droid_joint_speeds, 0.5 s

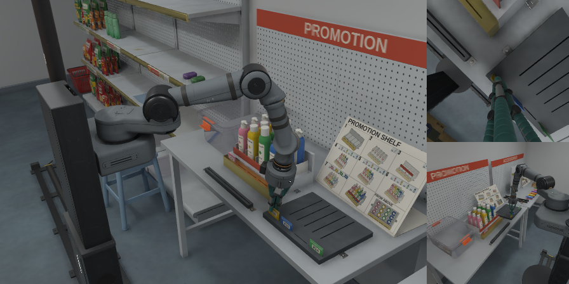R joints 43 -14 71 92 18 29 -149, 512 -234 36, 0 20 -98, 100 0 0, 6. Torso joints 901. Base. Camera -268 -1207 944, 43 78 -45, 86 -51 -5

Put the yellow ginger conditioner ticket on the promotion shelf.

[-0.09, -0.13, -0.40, 0.39, 0.15, 0.02, 0.08, 1.00, 0.000, 0.000, 0.000, 0.000]
